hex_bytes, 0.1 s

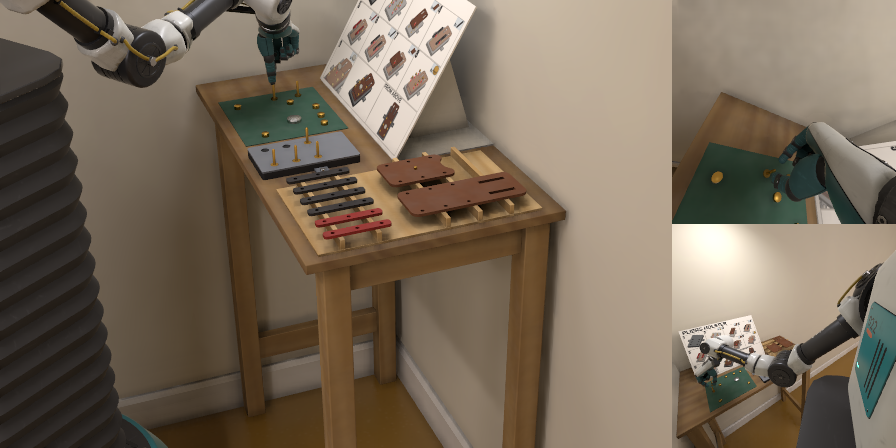R -157 800 2005, 0 100 0, 2 0 100, 6, tips 15 32 124, 15 62 125, 7 44 74, -10 40 66, -22 39 60. Base. Camera 851, -2 50 87, 100 4 0

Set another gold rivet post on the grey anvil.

800800800800800800EE6800800800800800800800800800800800800800800800800800800
